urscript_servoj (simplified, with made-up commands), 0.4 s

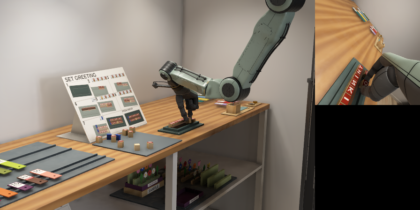R joints 42 23 80 -40 -106 71, 383 -440 901, -17 11 -98, -60 -80 1, 6, tips 19 38 149, 21 72 150, 8 54 78, -13 51 69. Torso joints 734. Base. Camera 586 1801 1419, -3 -98 -20, -100 2 1
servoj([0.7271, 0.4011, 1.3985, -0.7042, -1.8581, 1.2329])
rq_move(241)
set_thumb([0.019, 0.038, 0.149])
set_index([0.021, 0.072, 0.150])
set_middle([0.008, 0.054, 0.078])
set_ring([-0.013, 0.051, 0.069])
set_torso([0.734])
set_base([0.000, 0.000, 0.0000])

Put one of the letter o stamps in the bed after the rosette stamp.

servoj([0.7359, 0.3323, 1.4957, -0.6736, -1.7897, 1.2840])
rq_move(255)
set_thumb([0.020, 0.044, 0.147])
set_index([0.022, 0.065, 0.148])
set_base([0.000, 0.000, -0.0005])
